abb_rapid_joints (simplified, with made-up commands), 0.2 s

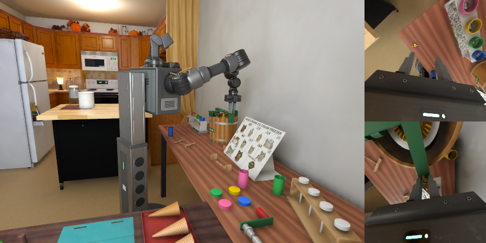R joints 116 22 -121 91 -68 24 -89, 574 -216 265, 0 0 -100, 91 -41 0, 17. L joints 126 44 -135 82 -75 28 -36, 553 464 303, -1 0 -100, 38 -93 0, 52. Torso joints 782. Base. Camera -641 -1174 519, 60 77 -22, 79 -61 3
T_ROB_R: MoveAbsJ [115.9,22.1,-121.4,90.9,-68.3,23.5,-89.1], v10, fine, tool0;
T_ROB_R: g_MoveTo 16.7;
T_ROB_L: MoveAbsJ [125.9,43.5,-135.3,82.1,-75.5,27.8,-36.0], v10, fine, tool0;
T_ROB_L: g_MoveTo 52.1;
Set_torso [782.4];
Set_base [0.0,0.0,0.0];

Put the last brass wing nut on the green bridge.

T_ROB_R: MoveAbsJ [115.9,22.2,-121.5,91.0,-68.3,23.4,-89.1], v10, fine, tool0;
T_ROB_R: g_MoveTo 0.0;
T_ROB_L: MoveAbsJ [123.8,46.9,-135.7,87.5,-71.9,23.4,-41.1], v200, fine, tool0;
T_ROB_L: g_MoveTo 40.1;
Set_base [0.2,0.0,0.0];
